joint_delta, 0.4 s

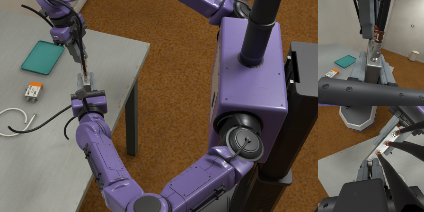R joints 117 11 74 59 -1 -129 -65, 528 -39 1154, -26 8 -96, 35 94 -2, 11. L joints 104 54 63 117 63 -24 37, 506 4 1109, 31 -95 0, -95 -31 0, 24. Torso joints 765. Camera 231 833 2049, 4 -63 -78, -99 -11 4

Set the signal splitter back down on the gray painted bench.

R586605424674411772805490 L500503501502501501498476
